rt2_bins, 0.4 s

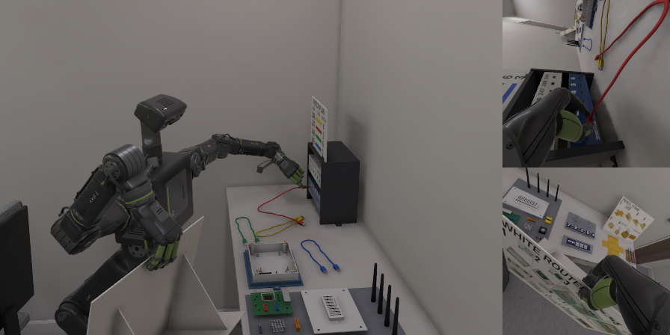R 320 -590 375, -27 1 -96, 96 0 -27, 0, tips 15 36 124, 20 49 125, 5 48 123, -12 46 121, -28 48 109. L 388 694 83, 68 16 -72, -36 92 -14, 1, tips 17 -36 124, 17 -60 125, 7 -45 63, -10 -43 55, -22 -42 51. Base. Camera 789 -1472 905, -27 91 -32, 96 28 -2

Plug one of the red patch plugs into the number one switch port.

0 128 128 128 128 128 128 255 128 128 128 128 128 128 128 128 128 128 128 128 128 128 128 126 129 129 143 135 114 254 128 128 128 128 128 128 128 128 128 128 128 128 128 128 128 128 128 128
